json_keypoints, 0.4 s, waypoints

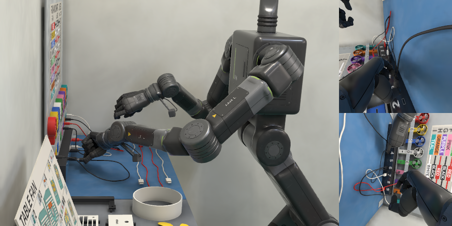R 455 -233 139, 49 -58 -65, 77 64 1, 11, tips 17 28 106, 17 66 108, 6 44 74, -9 40 66, -21 39 60. L 591 -36 35, 76 -4 -64, 5 100 0, 4, tips 19 -34 106, 18 -61 108, 6 -45 62, -10 -43 56, -22 -42 51. Base. Camera 546 1599 601, -15 -96 -23, -99 14 6
{"right": {"points": [396.3, -163.0, 216.7, 443.4, -243.1, 139.2, 467.5, -222.9, 139.3], "thumb": [17.2, 28.4, 106.3], "index": [17.3, 66.1, 107.9], "middle": [6.4, 43.6, 74.3], "ring": [-9.5, 40.3, 66.0], "little": [-21.2, 38.8, 59.7]}, "left": {"points": [499.1, -31.4, 111.8, 591.5, -23.6, 34.6, 590.4, -48.0, 34.7], "thumb": [18.7, -33.6, 106.3], "index": [17.9, -61.1, 107.7], "middle": [6.4, -44.9, 62.3], "ring": [-9.9, -43.4, 56.1], "little": [-21.9, -41.8, 51.0]}, "base": [0.0, 0.0, 0.000]}

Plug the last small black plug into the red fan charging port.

{"right": {"points": [396.5, -163.3, 216.6, 443.6, -243.4, 139.0, 467.8, -223.1, 139.2], "thumb": [17.0, 27.8, 106.3], "index": [16.9, 66.1, 107.8], "middle": [5.7, 43.2, 74.3], "ring": [-9.5, 40.3, 65.7], "little": [-21.0, 38.8, 59.7]}, "left": {"points": [517.8, -31.0, 99.5, 610.2, -25.5, 22.5, 609.3, -45.5, 22.5], "thumb": [19.4, -53.6, 93.4], "index": [22.4, -42.6, 95.3], "middle": [6.4, -44.8, 62.3], "ring": [-10.0, -43.5, 55.9], "little": [-21.5, -41.8, 51.1]}}
